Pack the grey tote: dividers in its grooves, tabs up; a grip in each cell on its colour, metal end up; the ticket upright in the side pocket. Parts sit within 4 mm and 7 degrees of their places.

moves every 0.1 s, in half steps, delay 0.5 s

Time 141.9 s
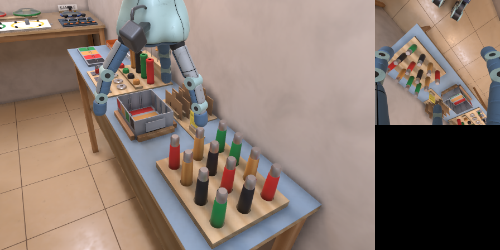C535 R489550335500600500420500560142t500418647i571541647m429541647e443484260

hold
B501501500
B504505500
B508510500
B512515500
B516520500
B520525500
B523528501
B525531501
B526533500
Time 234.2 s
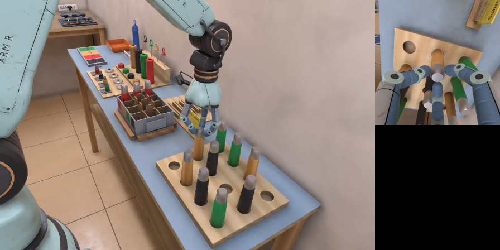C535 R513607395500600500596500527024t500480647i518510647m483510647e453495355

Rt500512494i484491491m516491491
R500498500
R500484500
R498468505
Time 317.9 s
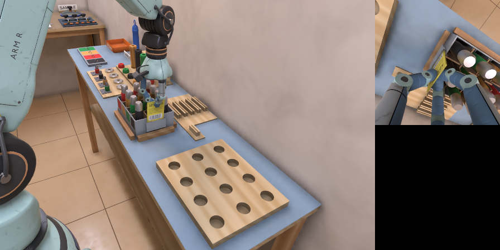C535 R478606429497600498448500586000t500491646i506504646m495504646e444496365

hold
hold
Rt500508495i490494493m510493493
Rt500501500i499500500m501500500
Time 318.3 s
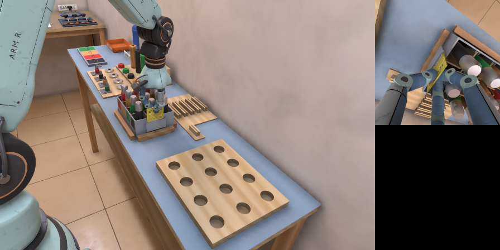C535 R477612428496600506449493585000t500492646i506504646m495504646e444496364

Rt500498500i502501500m498501500
Rt500496500i503502500m497502500
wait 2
Ri502501500m497501500
Ri503500500
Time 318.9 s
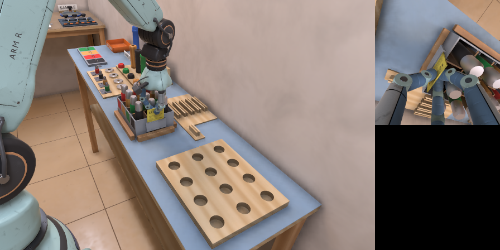C535 R477612428496600507449491585001t500490647i506505646m494505647e445496364

R499496498
R499484498m498500500
R502464495
R505442490
R511424483t500487500i511507500m489506500
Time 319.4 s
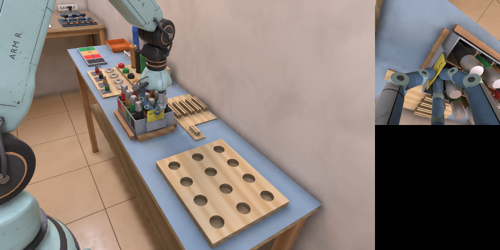C535 R477612428496600507448491585008t500487646i509507646m491506646e445496364

R516412473t500480500i517510500m483510500
R518410468
R518416468t500491500
R515432476
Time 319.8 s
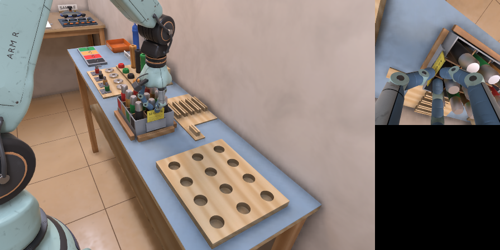C535 R478608428496600507449491585010t500487646i511506646m488507646e444495362

R511450483
R507470489
hold
hold
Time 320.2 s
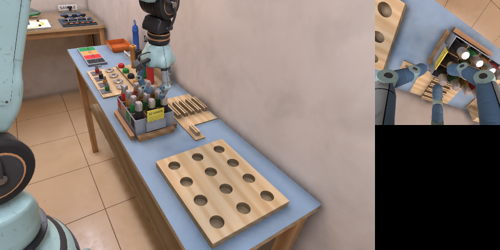C535 R481590423496600508449491585042t500470646i525514646m475514646e439490353

hold
hold
hold
hold
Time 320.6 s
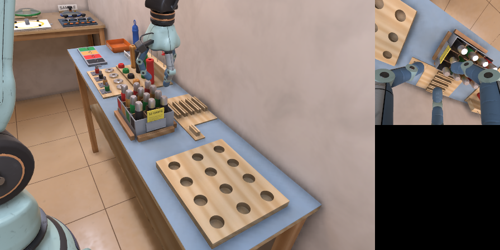C535 R483579418496600508449491585050t500467646i528516646m471517646e436488348

hold
hold
hold
hold
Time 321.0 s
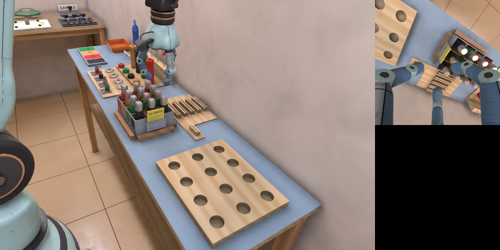C535 R483579418496600507449491585050t500467646i528516646m471517646e436488348

hold
hold
hold
hold
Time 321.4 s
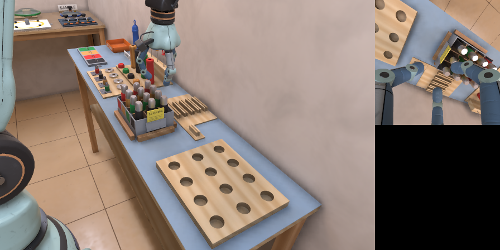C535 R483579418496600507449491585050t500467646i528516646m471517646e436488348

done
